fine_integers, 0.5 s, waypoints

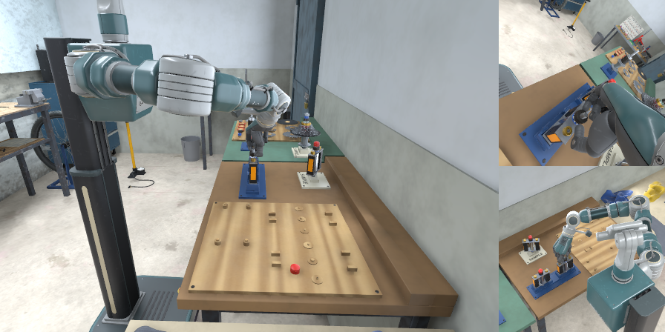R 457 6 117, 1 0 -100, -40 91 0, 15, tips 17 26 107, 17 68 108, 7 43 74, -10 40 66, -21 39 59. Base. Camera 499 -869 440, -6 92 -38, 100 7 1
45724,571,11678,-6469,30656,2,1462,1652,2607,10684,1714,6814,10810,653,4323,7446,-1005,3997,6569,-2146,3941,5937,0,0,0

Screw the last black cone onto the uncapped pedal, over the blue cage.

45517,750,11752,-12097,28928,96,1480,1663,2618,10682,1713,6807,10807,653,4326,7458,-1008,4003,6519,-2080,3943,5958,-2,3,6
